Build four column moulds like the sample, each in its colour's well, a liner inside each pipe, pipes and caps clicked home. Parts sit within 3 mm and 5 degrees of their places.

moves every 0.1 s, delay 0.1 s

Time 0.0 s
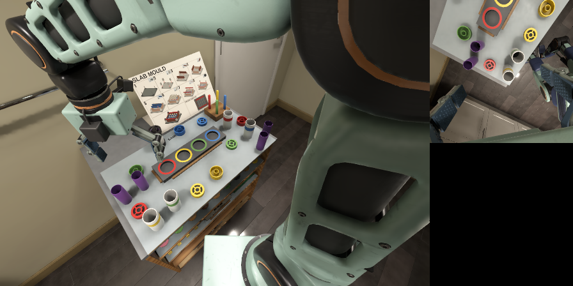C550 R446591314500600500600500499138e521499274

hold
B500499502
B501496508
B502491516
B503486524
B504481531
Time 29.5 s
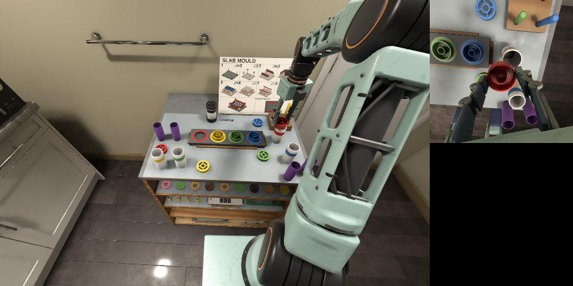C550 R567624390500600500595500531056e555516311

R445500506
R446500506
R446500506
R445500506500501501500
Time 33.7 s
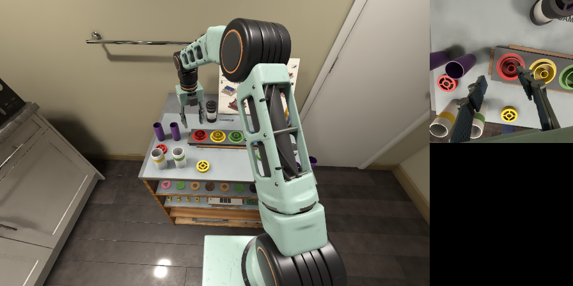C550 R472634397498600502592501540061e515530327

R450492500502489501500
R451497499503489501500
R453500499503490502500
R459501500502492502500
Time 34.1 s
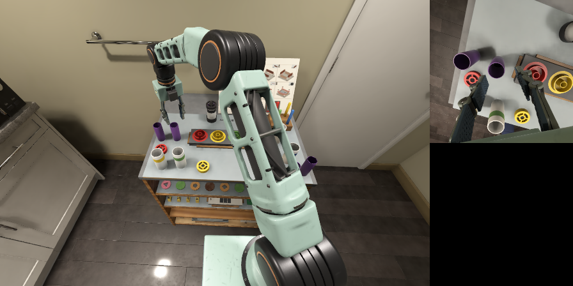C550 R454629397497600504585501552058e506534327

R464500501502493502500
R470501500502494501500
R478502500502495501500
R485503500501496501500
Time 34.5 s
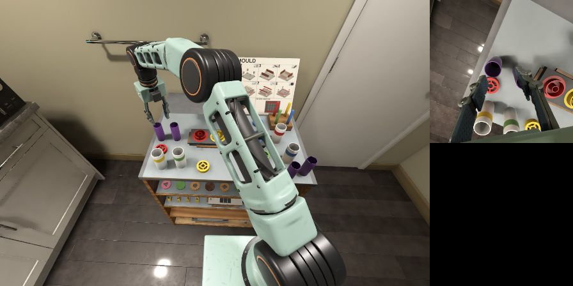C550 R437629397494600507578501562058e497541328

R493503500
hold
hold
hold
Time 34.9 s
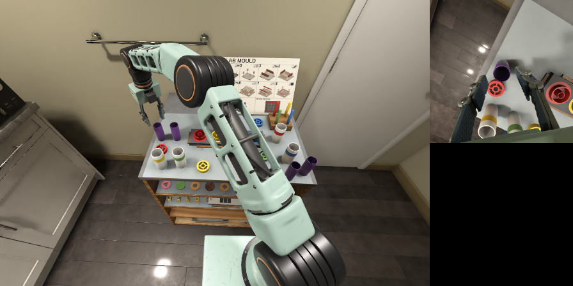C550 R431630397493599507575500566058e495544328

R500510500
R500520500
R500525501
R500521501500500500479
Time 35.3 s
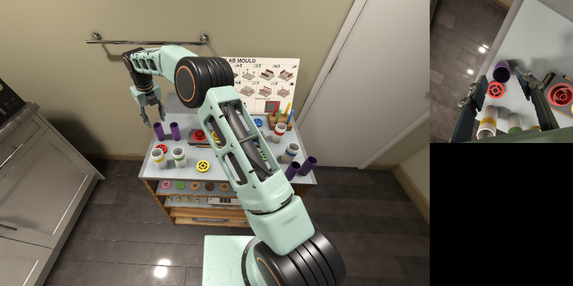C550 R431633397493599507575500566058e495545329

R500513500
R500506499
hold
hold
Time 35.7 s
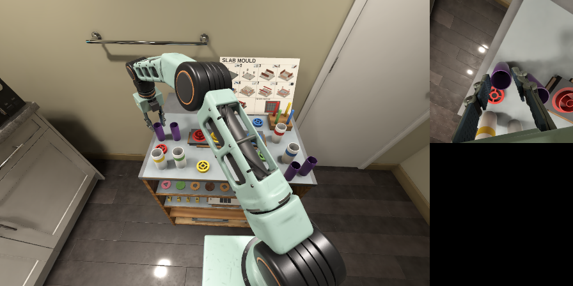C550 R431640397493599507576500566044e494547330

hold
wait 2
R500488500
R500474500
R500463500
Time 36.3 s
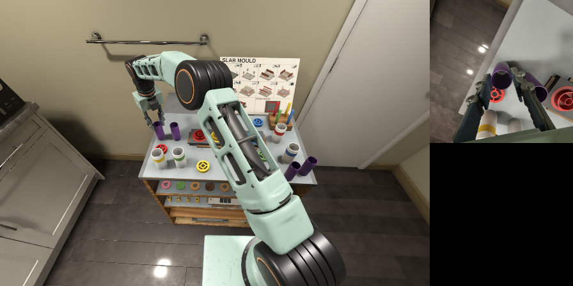C550 R431637397493599507576501566039e495546329

R501457500
R508454500
R517454500
R533464500e526473494
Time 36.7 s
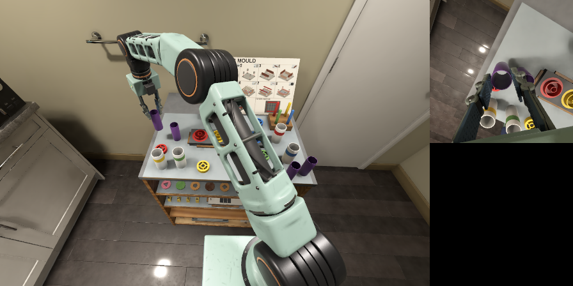C550 R434618397493599508575500566039e496540327

R546479500
R553491501
R554498500
R554504500
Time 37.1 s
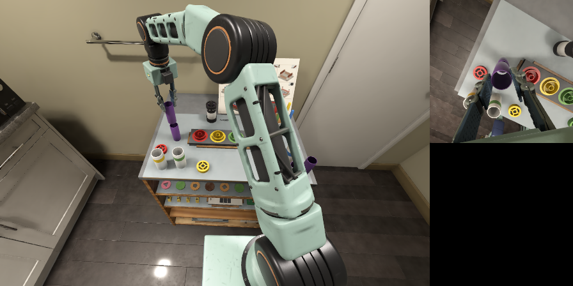C550 R450610397493599508575500566039e509528323

R553509500
R546517500
R537524500
R526529500
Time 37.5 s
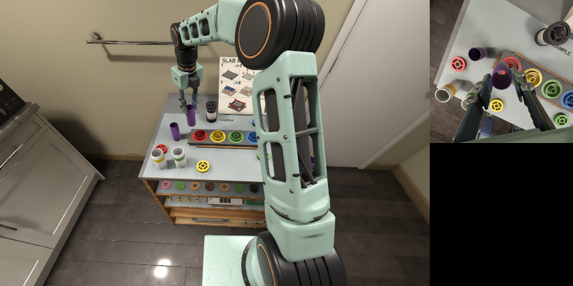C550 R474616397493599508575501566039e522521320

R515529500
R506525500500499499500
R502520500
R500511500
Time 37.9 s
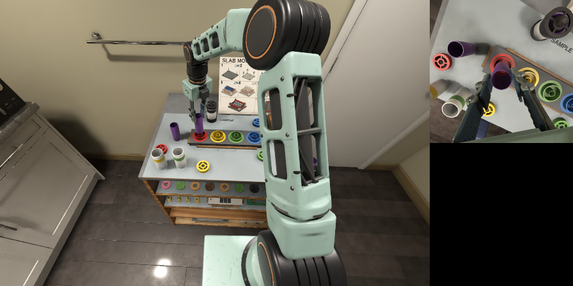C550 R480627397493599508575500566039e525522322

hold
R500500500
hold
R500501500
R500509500
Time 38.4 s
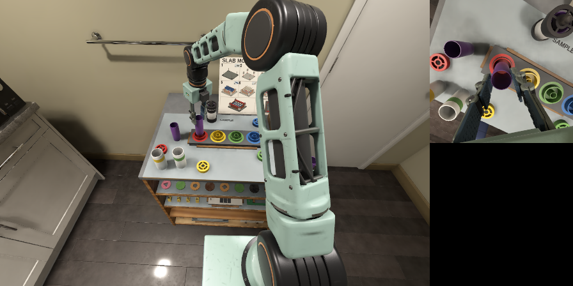C550 R480629397493599508575500566039e525523323

R500517500
R500519501
R500516501
R500508500
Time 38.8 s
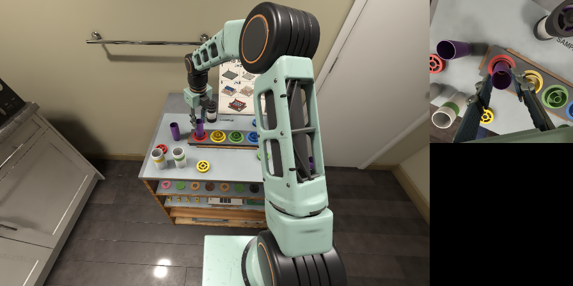C550 R480636398493600507575500566039e524525325

hold
hold
R500501500500500500511
hold
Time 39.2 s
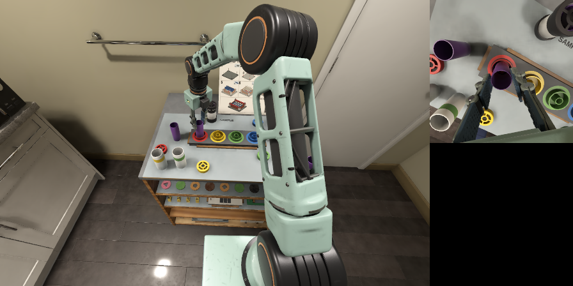C550 R480637398493599508575500566039e524526325

hold
hold
hold
hold
R500489500
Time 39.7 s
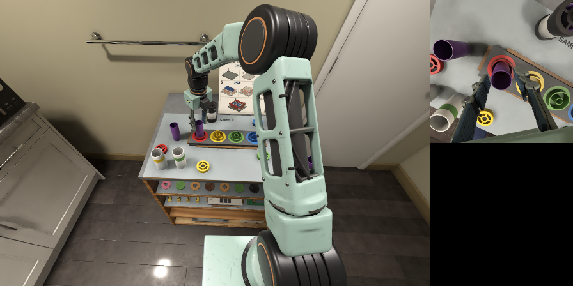C550 R480637398493599508575500566050e524526326

R499478500
R491471500500501499500
R482472500499502499505
R468482500497503498500
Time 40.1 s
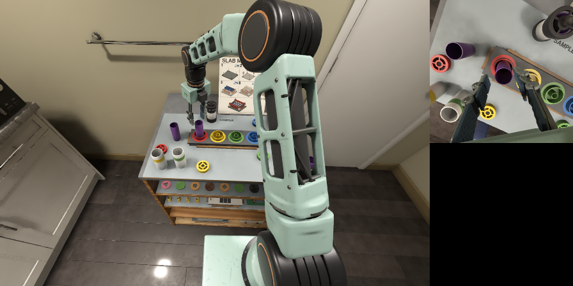C550 R479629398494600508575500566050e523523323

R458492501496505498505
R454499501496505497500
R459501500497504497500
R466505500498503498500
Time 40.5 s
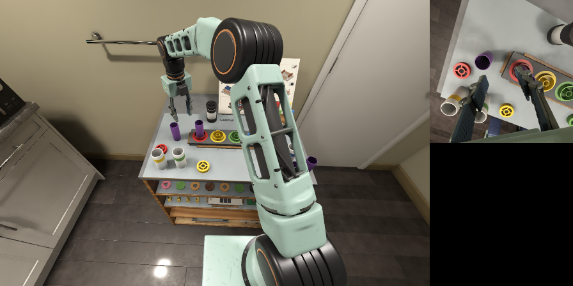C550 R463624397497600503579500561057e513530326

R474510500498503499500
R483514501
R492515501
R498509500
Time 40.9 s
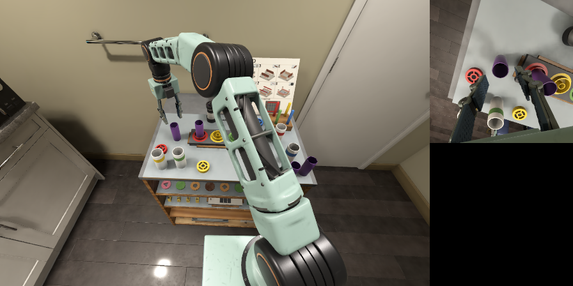C550 R451628397500600500582500558057e503539329

hold
hold
hold
R500511500
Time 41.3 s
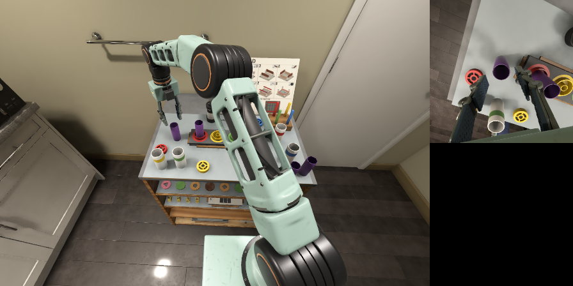C550 R451630397500600500582500558057e503540330

R500521500
R500525500
R500521500500500500480
R500513500
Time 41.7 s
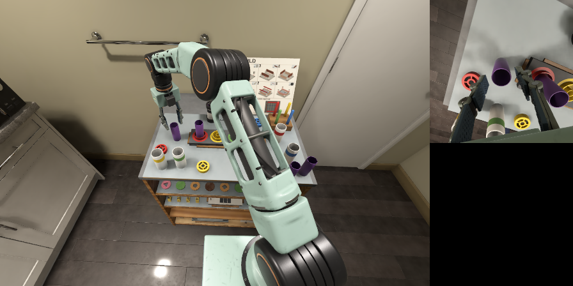C550 R451638397500600500582500558057e502542331

R500505500
R500501500
hold
hold
R500489500
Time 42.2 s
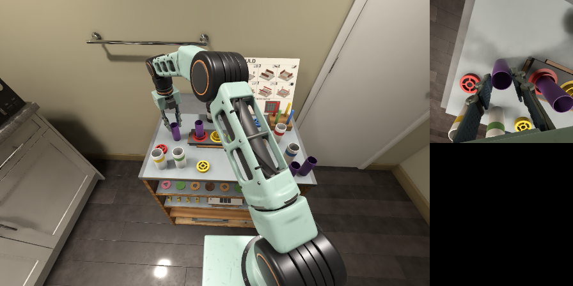C550 R451641398500600500582500558038e502543332

R501476500
R502465500500501500500
R505461499
R512457500
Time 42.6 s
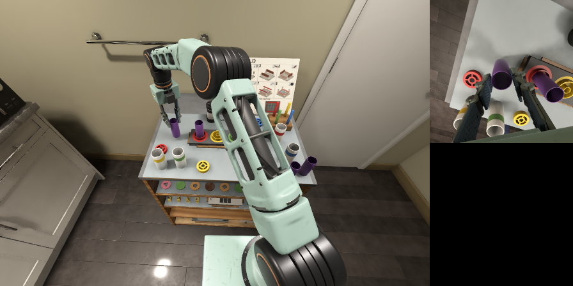C550 R451632397500600500582500557038e503540330

R520454500
R530459499500501500500e523478491
R539468499e527477490
R546480499
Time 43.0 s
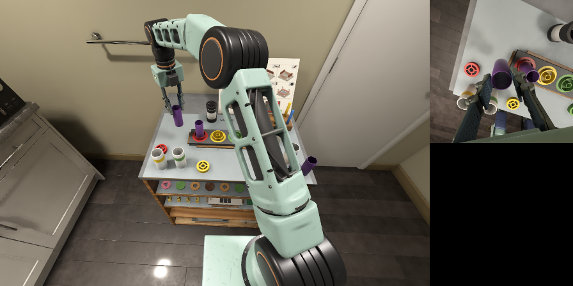C550 R459613397500600500582500557038e510531326

R549489499499501500500
R552495499
R552499499
R549507499500501500500
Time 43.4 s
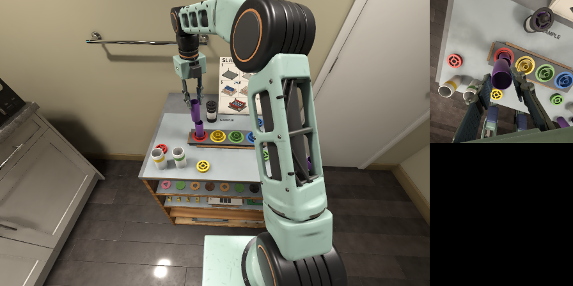C550 R481607397499600500583501556038e522522321

R547515499
R535524499
R522532499500501499500
R510534500
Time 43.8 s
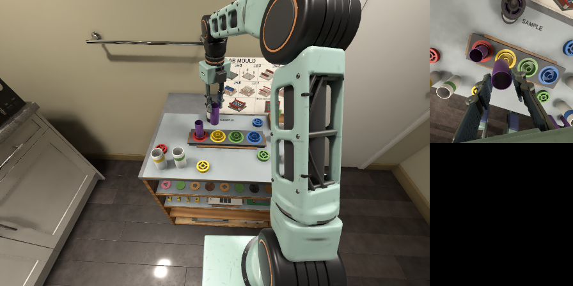C550 R500613397499600500583501555038e530518318

R503530500
R501525500
R500519500
R499510499
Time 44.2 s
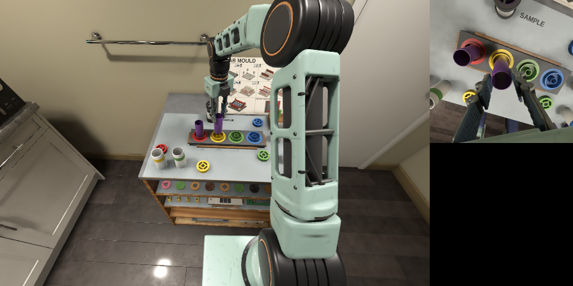C550 R503626397500600500584500554038e531521322

hold
R500499500
hold
hold
